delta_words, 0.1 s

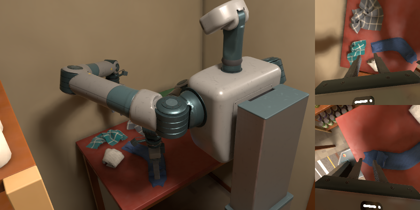R -70 910 945, 0 100 0, -5 0 100, 40. L -271 768 1279, 0 100 0, 83 0 -56, 49. Base. Camera 980, -4 50 86, 100 7 0

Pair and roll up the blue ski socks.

R down 3 near 1 tipaway 0 L right 0 B500500500
